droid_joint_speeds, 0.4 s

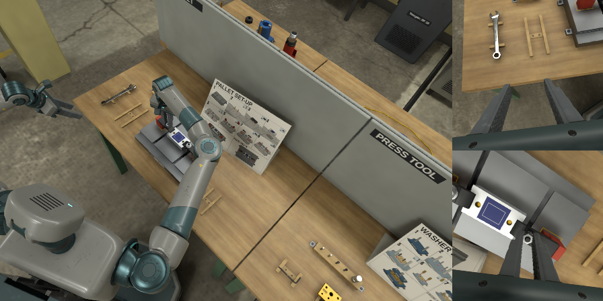R joints 91 4 -85 63 -91 95 -119, 702 38 117, 0 0 -100, 2 100 0, 16. L joints 60 82 -46 123 -94 73 16, 554 416 181, 48 -22 -85, -42 -91 0, 60. Torso joints 685. Base. Camera 25 -387 1239, 50 9 -86, 34 -93 10

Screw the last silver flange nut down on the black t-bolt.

[-0.03, 0.00, 0.07, 0.01, -0.06, 0.05, 2.08, 1.00, -0.03, -0.01, 0.06, 0.00, 0.01, 0.03, 0.00, 0.53, -0.007, 0.000, 0.000, 0.000]
